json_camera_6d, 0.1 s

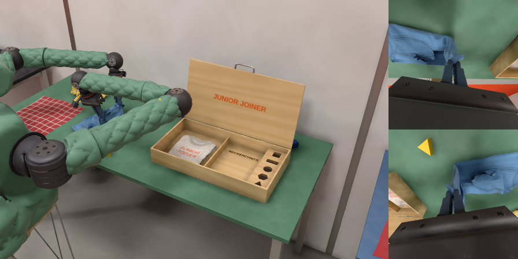R -451 -72 1916, 28 72 63, -86 -11 50, 6. L -385 -137 2012, 4 96 29, 86 11 -50, 6. Base. Camera 1172, 0 -83 -56
{"right": {"position": [-0.451, -0.072, 1.916], "rotation": [-0.432, 0.685, -0.587, -0.857, -0.108, 0.505], "gripper": 0.006}, "left": {"position": [-0.385, -0.137, 2.012], "rotation": [0.514, -0.267, 0.815, 0.857, 0.113, -0.503], "gripper": 0.006}, "base": [0.000, 0.000, 0.000]}

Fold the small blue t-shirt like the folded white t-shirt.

{"right": {"position": [-0.476, -0.080, 1.928], "rotation": [-0.422, 0.690, -0.588, -0.848, -0.070, 0.526], "gripper": 0.005}, "left": {"position": [-0.411, -0.145, 2.023], "rotation": [0.524, -0.261, 0.811, 0.848, 0.071, -0.525], "gripper": 0.005}, "base": [0.000, 0.000, 0.000]}
